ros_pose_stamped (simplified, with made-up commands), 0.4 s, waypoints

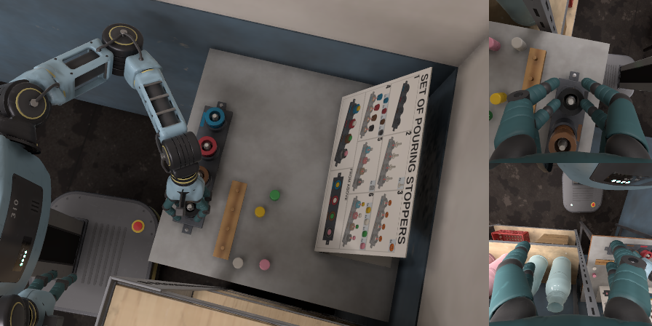R 234 -134 348, 0 0 -100, 0 100 0, 112, tips 19 -66 131, 19 66 131, -19 66 131, -19 -66 131. L 403 122 88, 4 -42 -91, -100 -10 0, 30, tips 19 23 131, 19 -23 131, -19 -24 131, -19 24 131. Base. Camera 573 -37 1295, -5 24 -97, 99 16 -1
right_pose: {position: {x: 0.2340, y: -0.1339, z: 0.3476}, orientation: {x: 0.000, y: -1.000, z: 0.001, w: 0.001}}
right_gripper: {position: 0.1117}
right_thumb: {thumb_x: 0.0186, thumb_y: -0.0659, thumb_z: 0.1311}
right_index: {index_x: 0.0186, index_y: 0.0658, index_z: 0.1312}
right_middle: {middle_x: -0.0186, middle_y: 0.0658, middle_z: 0.1312}
right_ring: {ring_x: -0.0186, ring_y: -0.0657, ring_z: 0.1312}
left_pose: {position: {x: 0.4027, y: 0.1218, z: 0.0879}, orientation: {x: 0.723, y: -0.656, z: 0.161, w: 0.147}}
left_gripper: {position: 0.0299}
left_thumb: {thumb_x: 0.0186, thumb_y: 0.0230, thumb_z: 0.1311}
left_index: {index_x: 0.0186, index_y: -0.0231, index_z: 0.1309}
left_middle: {middle_x: -0.0186, middle_y: -0.0235, middle_z: 0.1308}
left_ring: {ring_x: -0.0186, ring_y: 0.0235, ring_z: 0.1308}
base: {forward: 0.0000, left: 0.0000, turn_left: 0.000}

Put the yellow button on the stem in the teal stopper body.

right_thumb: {thumb_x: 0.0186, thumb_y: -0.0658, thumb_z: 0.1312}
right_index: {index_x: 0.0186, index_y: 0.0657, index_z: 0.1312}
right_middle: {middle_x: -0.0186, middle_y: 0.0657, middle_z: 0.1312}
left_pose: {position: {x: 0.4737, y: 0.1306, z: 0.0943}, orientation: {x: 0.757, y: -0.616, z: 0.168, w: 0.139}}
left_gripper: {position: 0.0362}
left_thumb: {thumb_x: 0.0186, thumb_y: 0.0262, thumb_z: 0.1311}
left_index: {index_x: 0.0186, index_y: -0.0264, index_z: 0.1309}
left_middle: {middle_x: -0.0186, middle_y: -0.0269, middle_z: 0.1308}
left_ring: {ring_x: -0.0186, ring_y: 0.0269, ring_z: 0.1308}
